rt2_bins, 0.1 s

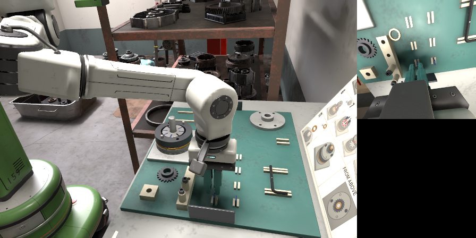R 845 -219 59, 0 0 -100, 100 -2 0, 9. Base. Camera 893 -651 507, -22 83 -52, 97 21 -8

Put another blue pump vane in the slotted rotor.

0 128 127 124 128 128 128 229 128 128 128
